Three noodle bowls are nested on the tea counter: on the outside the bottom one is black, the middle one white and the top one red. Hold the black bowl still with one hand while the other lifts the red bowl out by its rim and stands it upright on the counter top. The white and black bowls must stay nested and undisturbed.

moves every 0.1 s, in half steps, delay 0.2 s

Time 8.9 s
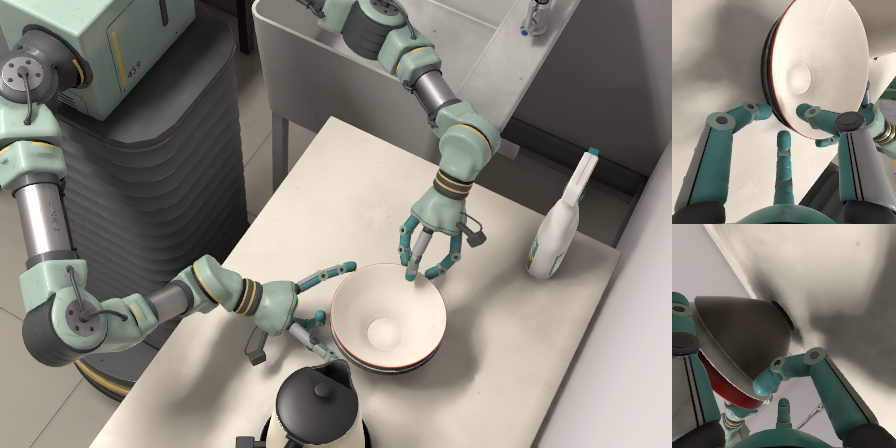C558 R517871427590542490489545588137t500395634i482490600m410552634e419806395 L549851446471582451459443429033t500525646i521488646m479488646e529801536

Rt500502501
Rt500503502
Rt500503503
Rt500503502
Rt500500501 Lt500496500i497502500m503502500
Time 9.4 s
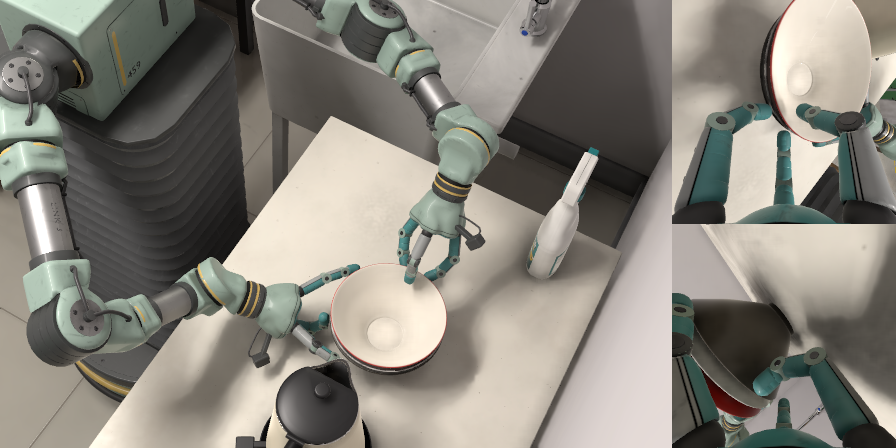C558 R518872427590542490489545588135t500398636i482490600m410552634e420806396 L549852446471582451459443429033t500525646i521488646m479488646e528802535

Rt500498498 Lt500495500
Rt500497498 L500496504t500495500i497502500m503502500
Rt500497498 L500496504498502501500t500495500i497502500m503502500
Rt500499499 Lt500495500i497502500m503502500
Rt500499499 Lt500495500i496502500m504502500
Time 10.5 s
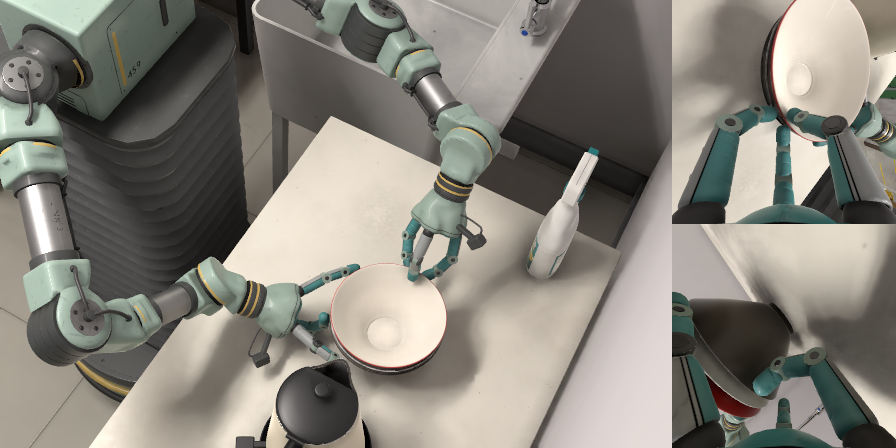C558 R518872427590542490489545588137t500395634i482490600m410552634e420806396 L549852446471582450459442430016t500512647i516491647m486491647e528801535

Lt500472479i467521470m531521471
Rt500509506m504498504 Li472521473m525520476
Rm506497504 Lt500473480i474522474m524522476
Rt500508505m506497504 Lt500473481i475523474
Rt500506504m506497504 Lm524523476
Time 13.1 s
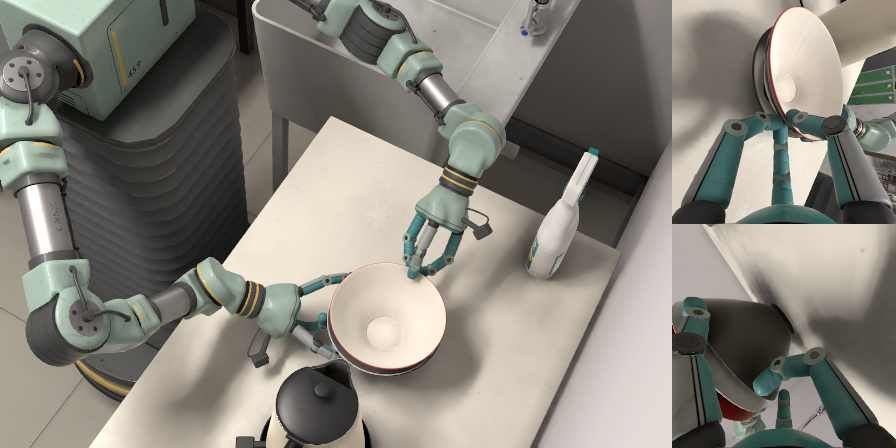C558 R517871427590542489490545589122t500406642i482490600m420546641e420807396 L548850445460561432469421447004t500511646i504492643m495492643e528811541

Rm503498501 L494444500465500521500t501468477i477519477m517527480
Rm500499500 L495428504476500514500
Rm499499500 L497422508t501466475m516526481
Rm498498500 L497424510t501466475i476519475
Rt500503501m500496501 L497434510t501466475m526518476
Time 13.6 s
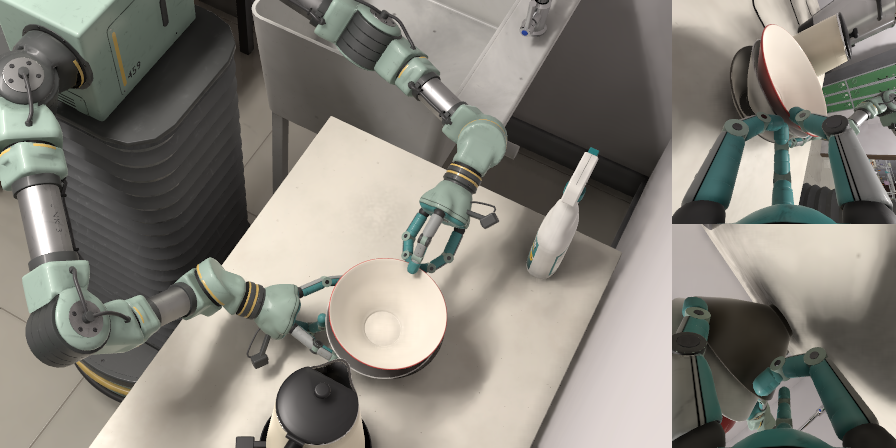C558 R517872427590542489490545588119t500407642i482490600m424545643e420807396 L548843443454538420481407467005t500515648i503493642m495493642e527816543

L497452508t501466475
Lt501466475
Lt501466475m526519476
Lt501466475
Lt501466475
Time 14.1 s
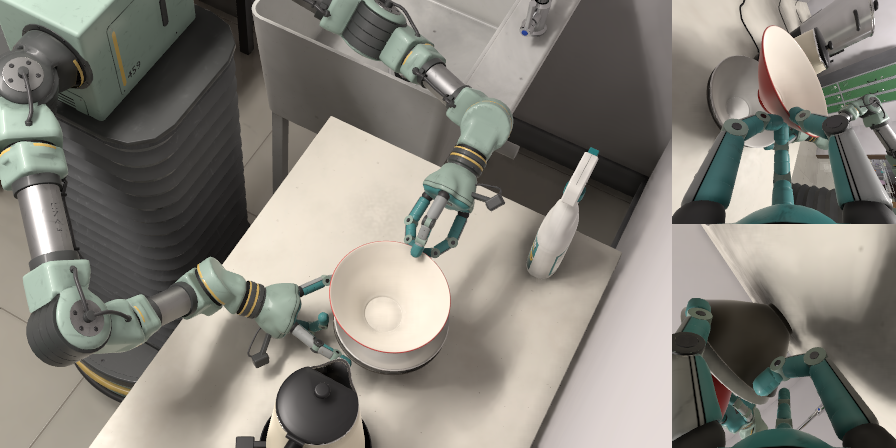C558 R518872427590542490489545588118t500409643i482490600m422545642e420807396 L548832444453536419482407469005t500515648i504493642m495493642e529813546

Lt501466475
L496492506t501466475
L499484524496500500500t501466475e498512512
L501476549494500500500t501466475e506518541
L505470582493500499500t501466475
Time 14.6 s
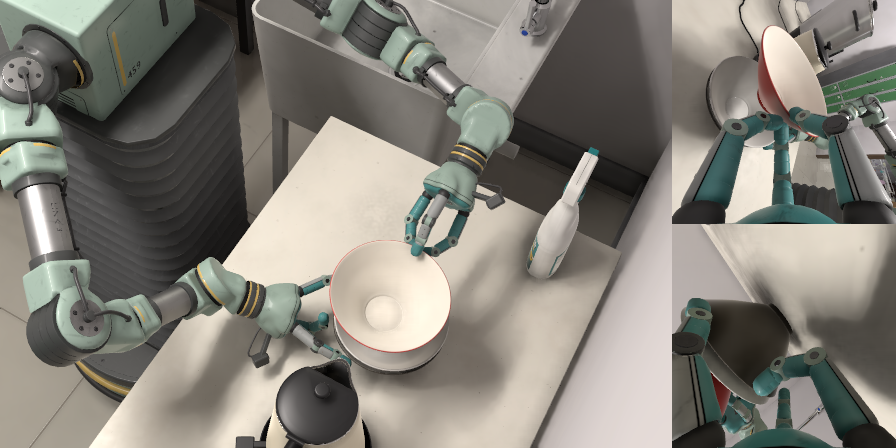C558 R518872427590542490489545588118t500409643i482490600m422545642e420807396 L548831444453536419482407469005t500515648i504493642m495493642e529813546

L508472611t501466475
L509478634493500499500t501466475
L510488647491500499500t501466475
L510500653491500499500t501466475
L511512655t501466475
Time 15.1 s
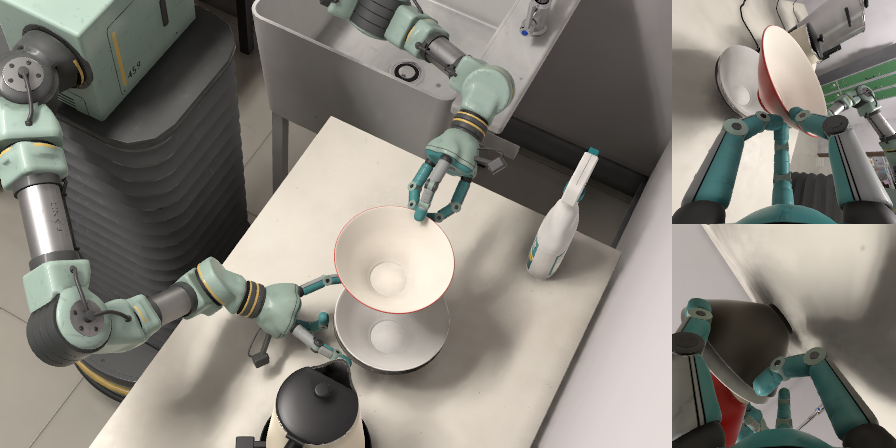C558 R518872427590542490489545588118t500409643i482490600m422545642e420807396 L550827461454535418480406471005t500515648i504493642m495493642e532816561

L510526653493500499500t501466475
L510542649t501466475
L510564636493502499500t501466475
L508584622t501466476i476519476
L506602595t501466475m525519477
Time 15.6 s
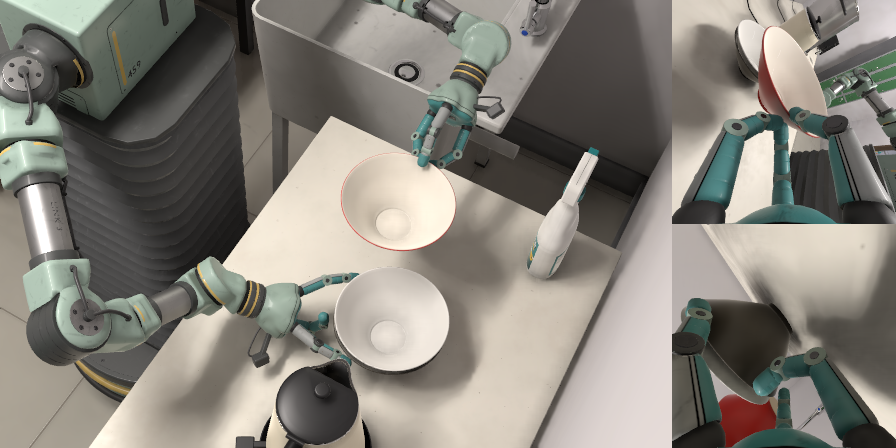C558 R518872427590542490489545588118t500409643i482490600m422545642e420807396 L553832489455533417479406474005t500515648i504493642m496493642e530821587

L502608568t501466475
L499602541496500501500t501466475
L498590522
L496570510t501465475m523520478
L495552504
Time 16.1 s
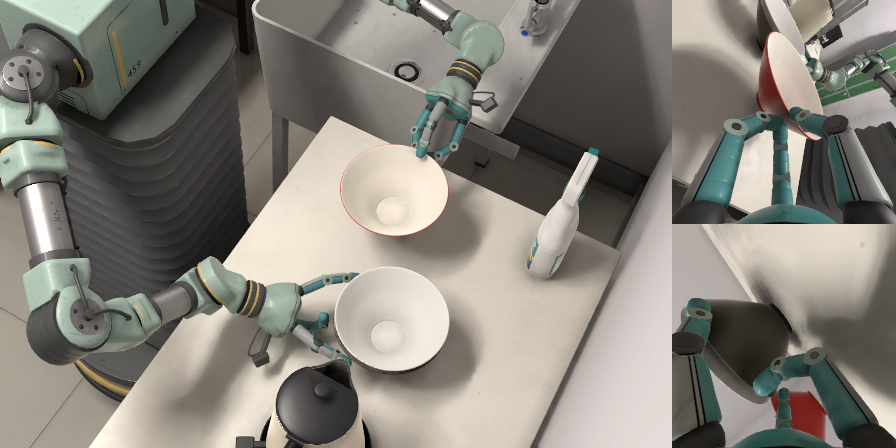C558 R518872427590542490489545588118t500409643i482490600m422545642e420807396 L554852505455532417478406475005t500515648i504493642m496493641e525827598

L496536501t501465474m524519477
L498524501
hold
L496506501
Lt501466475m524519478
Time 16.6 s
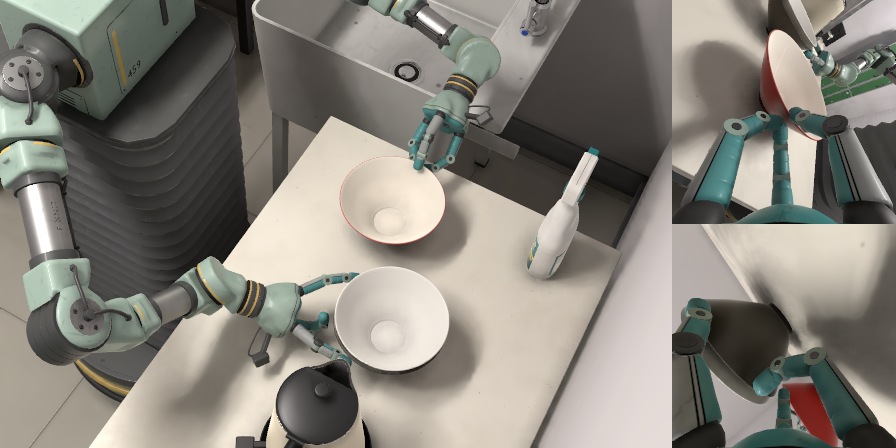C558 R518872427590542490489545588118t500409643i482490600m422545642e420807396 L554861506455532417478405476005t500514648i504493642m496493641e524831595

hold
hold
hold
Rt500498499m495503497
Rt500492495m494503496 Lt501466476
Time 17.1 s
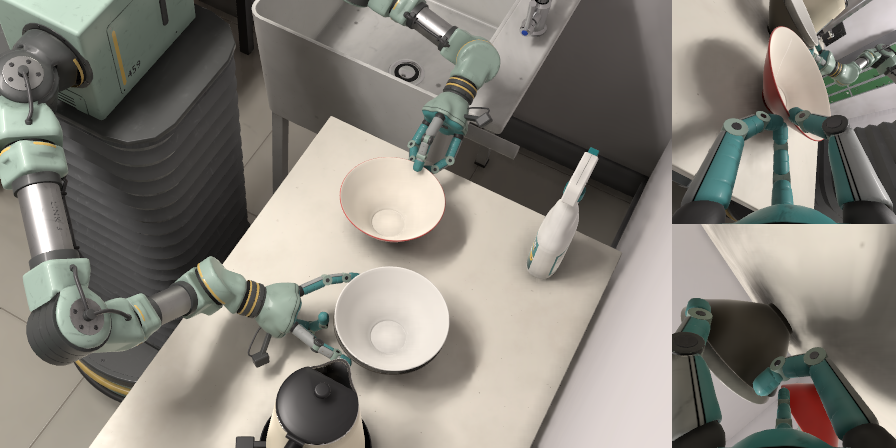C558 R518872427590542490489545588118t500409643i482490600m422545642e420807396 L554862506455532417478405476004t500514647i504493642m496493641e523831595

Rt500492495m494503496 Lt501466475
Rt500492495m494503496 Lt501466475m524519477
Rt500492495m495504496 Lt501466475
Rt500492494m495504495 Lt501466475m523519478
Rt500493494m495503495 Lt501466475m524519477
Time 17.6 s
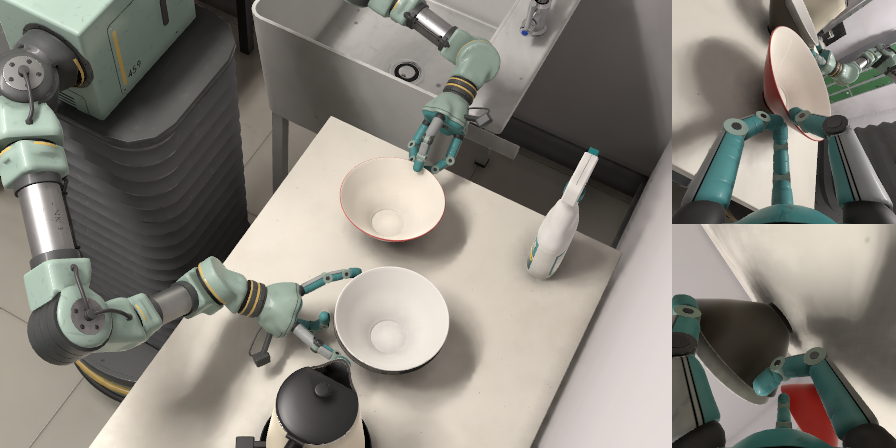C558 R518871427590542490489545588131t500399637i482490600m415549637e421806396 L554862506455532417478405476004t500514647i504493642m497493641e523831595

Rt500493494m495503495 Lt501466475
Rm497502497 Lt501466476
Rm498501499 Lt501466475m523519478
Rt500498498 Lt501466475m524519477
Rt500498498 Lt501466475
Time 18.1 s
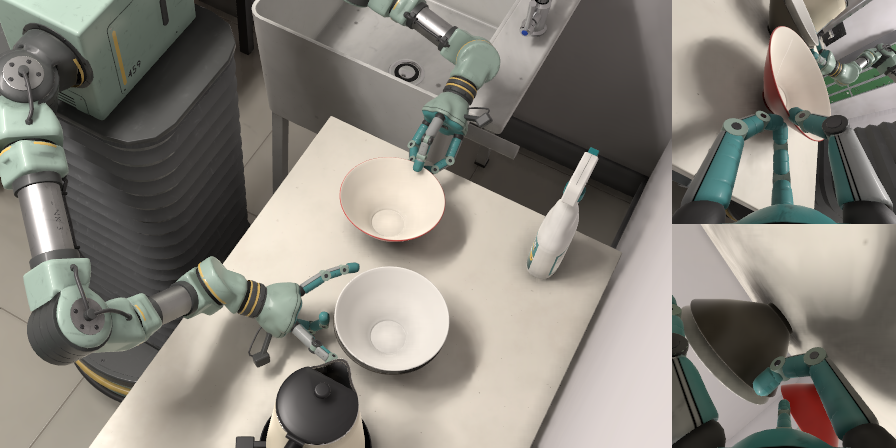C558 R518872427590542490489545588142t500388628i482490600m408553631e420806396 L554862506455532417478405476004t500514647i504493642m496493641e523831595

Rm498501498 Lt501466475
Lt501466475m523519478
Rm498501498 Lt501466475m524519477
Lt501466476
Lt501466476
R497498499 Lt501466475
Lt501466475i475519477
Lt501466475i475519476
Lt501466475m523519478
Lt501466475i475519477m524519477
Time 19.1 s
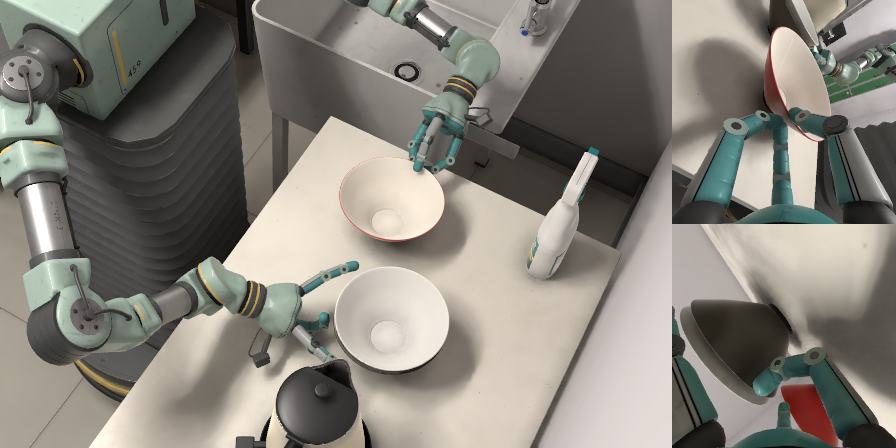C558 R518872427590542490489545588142t500387626i482490600m406554630e420806396 L554862506455532417478405476004t500514647i504493642m497493641e523831595

Lt501466475
Lt501466475i475519476
L496494501500500500500t501466475m523519479
Lt501466475i475519477m524519477
Lt501466475
Lt501466475i475519475
R494496502 L498498501t500478487i484513487m515512488
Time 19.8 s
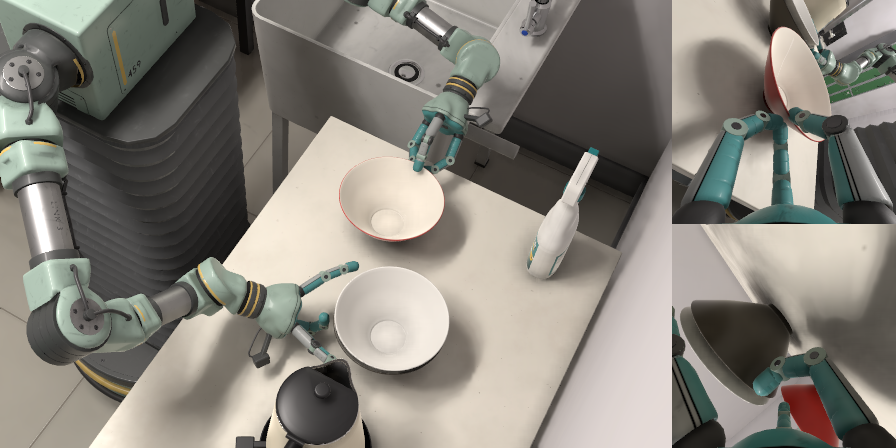C558 R518872427590542490489545588142t500387626i482490600m406554630e420806396 L554862506455532417478406475004t500514647i504493642m497493641e523831595

R484494504 L497498499496500501500t500496498i497502498m503502498
R472490505 Lt500501500i501500500m498500500
R455484507 Lt500502499i503499500m497499500
R445478507 Lt500502499i503498500m496498500
R438470508 L497498503498500501500t500505499i506497501m493496501
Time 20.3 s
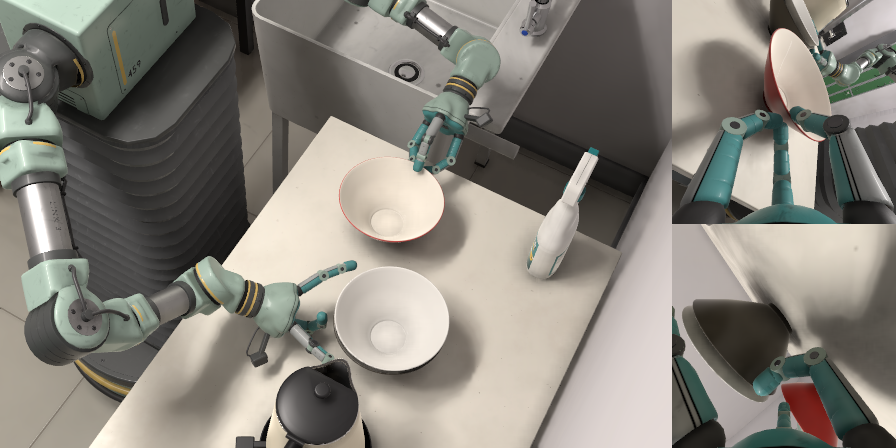C558 R516871428590542490489545588142t500387626i482490600m406554630e419806396 L554862506455532417478406476007t500516648i506493643m495493641e524831595

R438464508 L499496507t500514499i516493503m483492504
R442458506 L505494517t500518498i518492503m481492504
R447452506 L512490530t500513498i515494502m485494503
R453448506e462468487 L523482547t500503500
R461448505e470466489 L528472558m496499501
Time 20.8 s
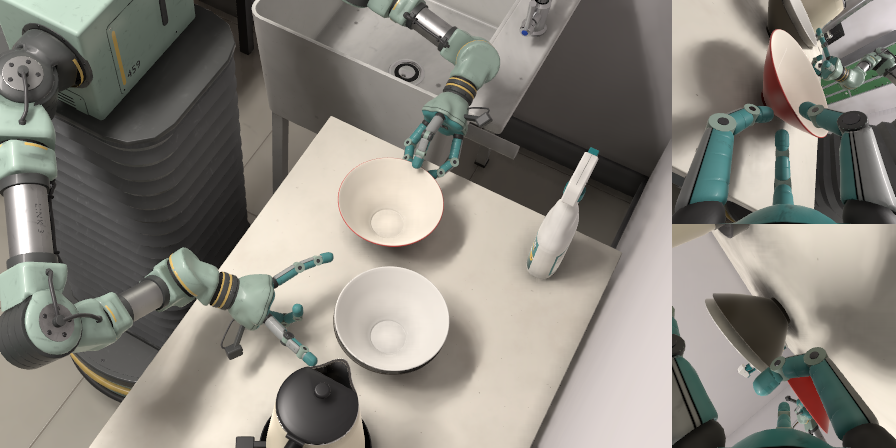C558 R506866429590542490489545588142t500387626i482490600m406554630e410804393 L554862506455531416478405477038t500532647i521486645m479486645e523831595

R469454504 L531460565t500497501
R477464503 L530450563
L527442556t500499500
R492488501 L523440547
L517444536
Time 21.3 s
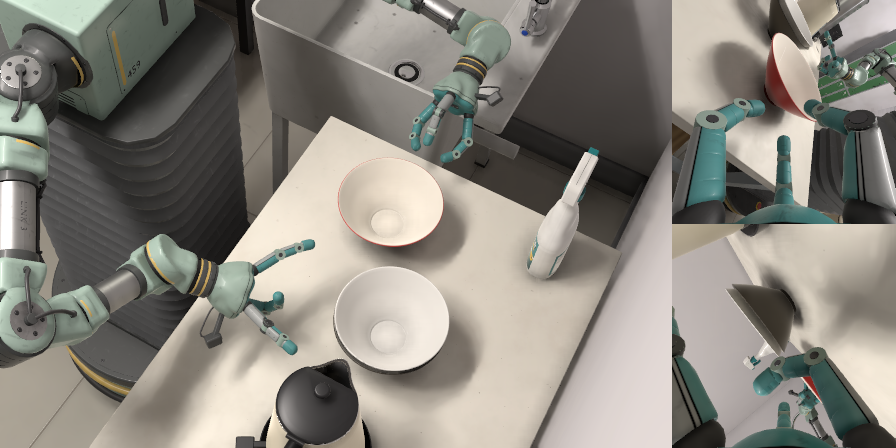C558 R498858430590542490489545588142t500387626i482490600m406554630e403799391 L560857516455531416478405477051t500534647i529483646m471483646e525826599

L511456528
L504470516
hold
hold
hold
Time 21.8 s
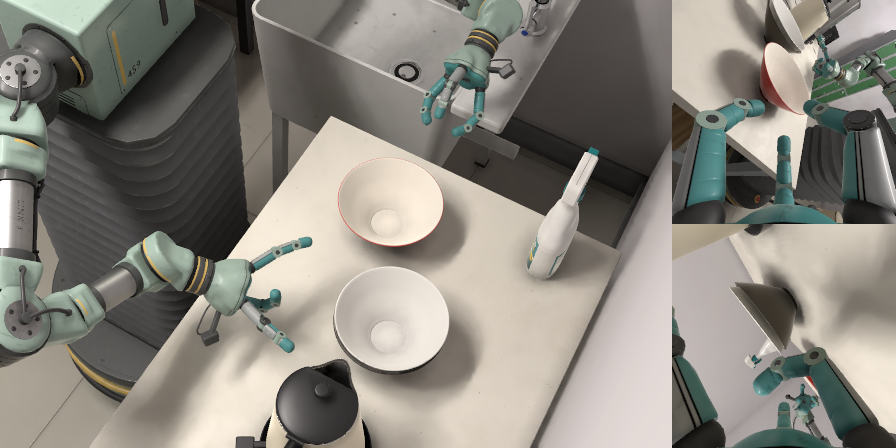C558 R498856430590542490489545588142t500387626i482490600m406554630e402798391 L564848523455531416478405477051t500534647i529483646m471483646e527821603

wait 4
L497496497
hold
hold
L496498500
hold
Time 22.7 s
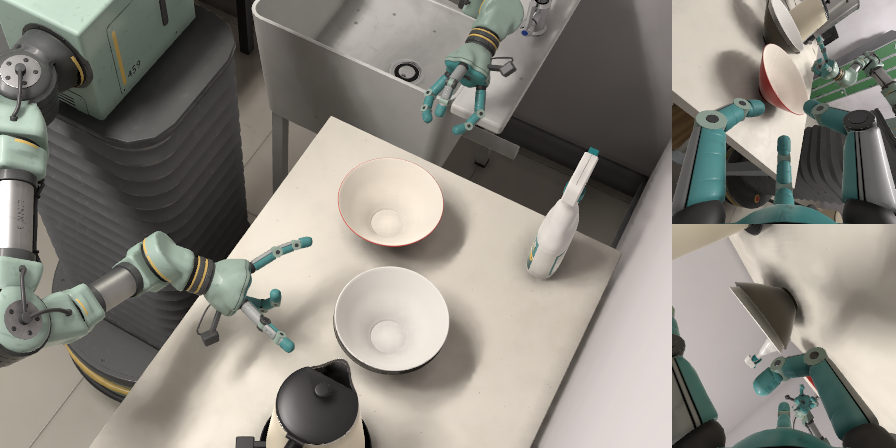C558 R498856430590542490489545588142t500387626i482490600m406554630e402798391 L564847523455531416478405477051t500534647i529483646m471483646e527821603

hold
hold
hold
hold
hold
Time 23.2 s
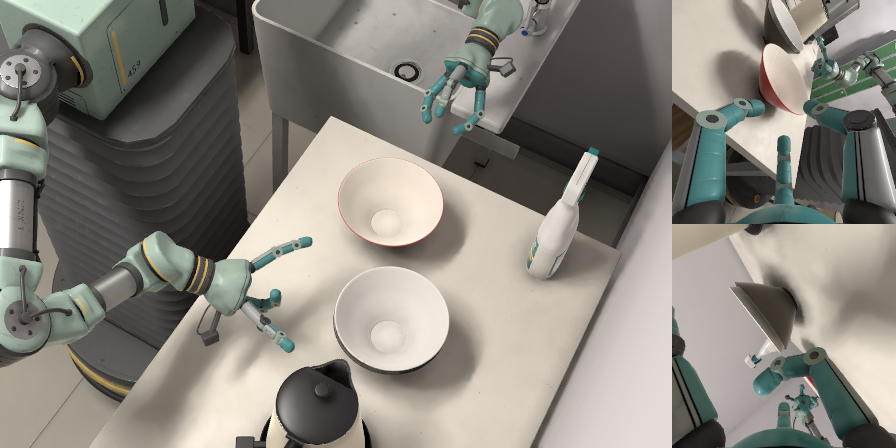C558 R498856430590542490489545588142t500387626i482490600m406554630e402798391 L563847523455531416478405477051t500534647i529483646m471483646e527821603

hold
hold
hold
hold
hold
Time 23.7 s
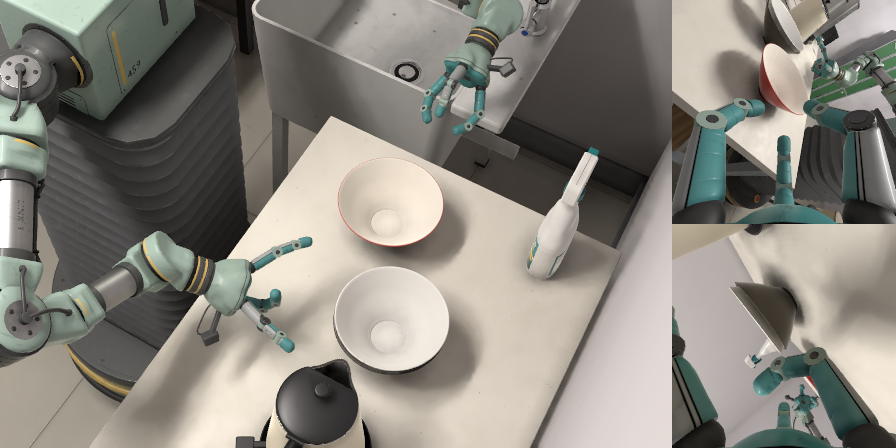C558 R498856430590542490489545588142t500387626i482490600m406554630e402798391 L563847523455531416478405477051t500534647i529483646m471483646e527821603

done
